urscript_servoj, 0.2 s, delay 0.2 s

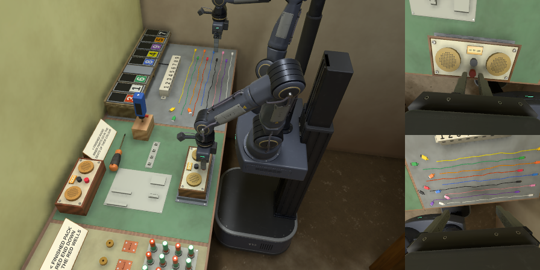R joints 21 -8 17 106 -18 81 -1, 323 -307 1093, 0 0 -100, 0 -100 0, 110. L joints 8 0 -8 132 -27 46 4, 284 306 924, 0 0 -100, 2 -100 0, 25. Torso joints 496. Base. Camera 177 1069 1890, 10 -68 -72, -99 -17 2
servoj([0.3598, -0.1455, 0.2915, 1.8560, -0.3110, 1.4086, -0.0221]) # right
rq_move(0) # right
servoj([0.1324, -0.0032, -0.1440, 2.2998, -0.4771, 0.8045, 0.0750]) # left
rq_move(196) # left
set_torso([0.496])
set_base([0.000, 0.000, 0.0000])

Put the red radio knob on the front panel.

servoj([0.1577, -0.0431, -0.1719, 2.1957, -0.4317, 0.9182, -0.0534]) # left
rq_move(104) # left
set_base([0.000, 0.000, -0.0001])
